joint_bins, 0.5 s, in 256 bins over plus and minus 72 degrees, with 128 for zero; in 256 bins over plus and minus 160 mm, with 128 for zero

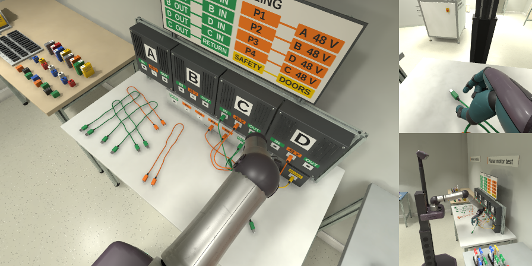R joints 4 81 18 56 147 -94 41, 514 -62 889, -10 -56 -82, -98 17 0, 17, tips 15 25 124, 15 69 125, 6 43 74, -10 40 66, -21 39 59. Torso joints 825. Base. Camera 160 -43 1760, 46 32 -83, 60 -80 3

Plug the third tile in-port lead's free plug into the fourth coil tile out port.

141 137 142 123 126 126 146 44 128 128 128 128 128 128 128 128 128 128 128 128 128 128 128 128 128 128 128
